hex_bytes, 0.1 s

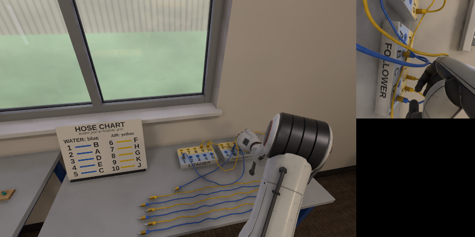R 448 681 735, 65 54 54, -64 -1 77, 10, tips 24 44 154, 25 89 157, 9 62 105, -14 57 94, -30 55 84. Base. Camera 775, 0 56 83, 100 0 0

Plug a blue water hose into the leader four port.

80179179D8017B6799ECB800800800800800800800800800800800800800800800800800800
